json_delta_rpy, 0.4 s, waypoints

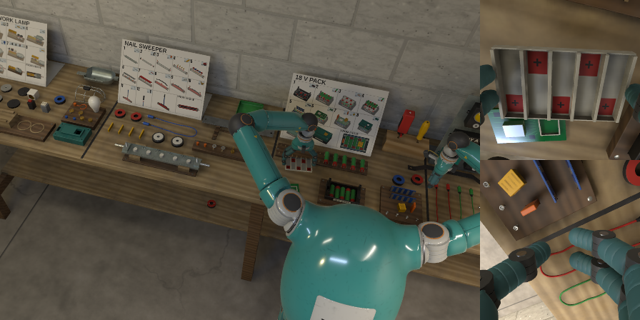R 424 -300 167, 0 0 -100, 91 -41 0, 15, tips 0 -17 145, 12 16 147, -12 16 147. L 463 217 75, -1 0 -100, 16 -99 0, 108, tips 0 65 146, 12 -61 147, -12 -60 147. Base. Camera -785 262 1485, 64 11 -76, 23 -97 6

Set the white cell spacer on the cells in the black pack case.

{"right": {"position": {"x": 0.2, "y": -0.1, "z": -0.4}, "thumb": {"thumb_x": 0.0, "thumb_y": -0.4, "thumb_z": 0.0}, "index": {"index_x": 0.0, "index_y": -0.1, "index_z": 0.0}, "middle": {"middle_x": 0.0, "middle_y": -0.1, "middle_z": 0.0}}, "left": {"position": {"x": -49.0, "y": -133.0, "z": 29.7}, "rotation": {"roll": 0.1, "pitch": -0.1, "yaw": -6.1}, "grip": 0.74, "thumb": {"thumb_x": 0.0, "thumb_y": -9.5, "thumb_z": 1.4}, "index": {"index_x": 0.0, "index_y": 7.8, "index_z": 1.1}, "middle": {"middle_x": 0.0, "middle_y": 7.8, "middle_z": 1.1}}, "base": {"forward": 0.0, "left": 0.1, "turn_left": 0.0}}
